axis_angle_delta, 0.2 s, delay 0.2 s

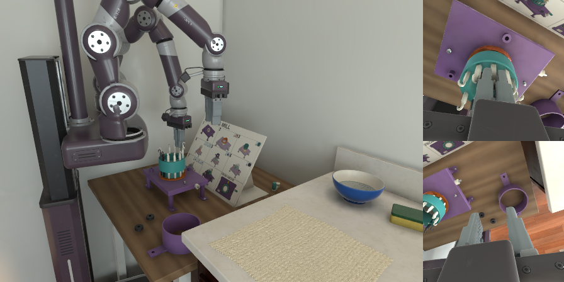R 330 -234 377, 0 0 -100, 1 -100 0, 36. L 300 41 209, 0 0 -100, 47 -88 0, 7. Base. Camera -15 -1039 599, 37 87 -32, 92 -39 1

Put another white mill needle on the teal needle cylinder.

right position: 0.0 0.0 0.0
left position: -0.1 0.0 -0.4; gripper: 0.0
base: 0.0 0.0 0.0
